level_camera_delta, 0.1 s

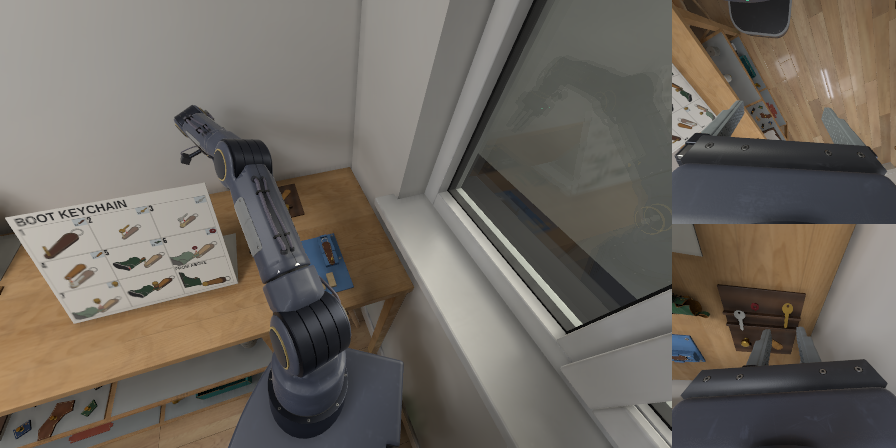R -328 581 677, 24 96 12, -49 2 87, 34. L -456 248 -193, 0 100 0, -22 0 -98, 110. Base. Head -77 51. Camera 700, 0 77 63, 100 0 0

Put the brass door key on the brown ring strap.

R500538508501515499500 L500500500 B500500500 E501500
